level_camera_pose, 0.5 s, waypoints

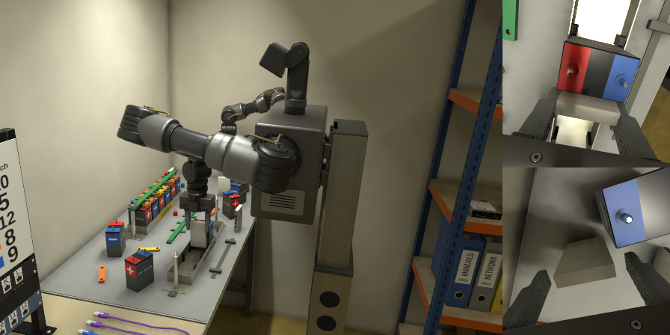R -85 667 1803, 0 100 1, 36 1 -93, 84. L -152 645 1178, 2 100 0, 98 -2 -21, 56. Base. Camera 749, 2 33 94, 100 -5 0
R479667701500600501536501407084 L462661545502600500598498479056 B500500500

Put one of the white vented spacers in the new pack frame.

R479668701500600500536500407053 L462668544501600500598499480068
